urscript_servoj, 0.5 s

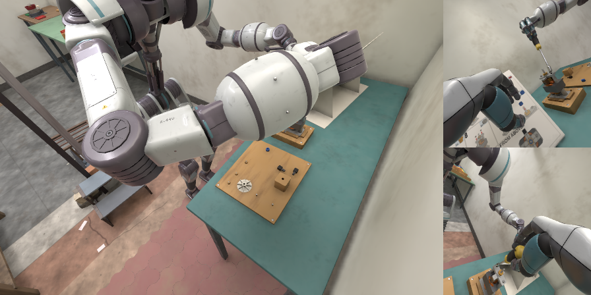R joints 99 29 -78 93 136 -72 -74, 586 101 1136, -19 34 -92, -60 70 38, 24, tips 19 36 153, 34 80 154, 9 81 154. L joints -13 38 30 126 94 -40 -48, 498 394 957, 53 -31 -79, -67 41 -61, 40, tips 21 -28 153, 30 -88 154, 6 -89 154. Torso joints 506. Base. Camera 802 -479 1524, -48 45 -76, 78 62 -12
servoj([1.7259, 0.5057, -1.3533, 1.6204, 2.3683, -1.2617, -1.2900]) # right
rq_move(203) # right
set_thumb([0.019, 0.036, 0.153]) # right
set_index([0.034, 0.080, 0.154]) # right
set_middle([0.009, 0.081, 0.154]) # right
servoj([-0.2309, 0.6593, 0.5222, 2.1927, 1.6359, -0.6942, -0.8313]) # left
rq_move(169) # left
set_thumb([0.021, -0.028, 0.153]) # left
set_index([0.030, -0.088, 0.154]) # left
set_middle([0.006, -0.089, 0.154]) # left
set_torso([0.506])
set_base([0.000, 0.000, 0.0000])

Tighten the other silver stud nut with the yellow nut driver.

servoj([1.7676, 0.4595, -1.3843, 1.6149, 2.3359, -1.2584, -1.2102]) # right
rq_move(235) # right
set_thumb([0.023, 0.068, 0.142]) # right
set_index([0.031, 0.062, 0.148]) # right
set_middle([0.008, 0.065, 0.147]) # right
servoj([-0.2311, 0.6581, 0.5226, 2.1906, 1.6390, -0.6953, -0.8347]) # left
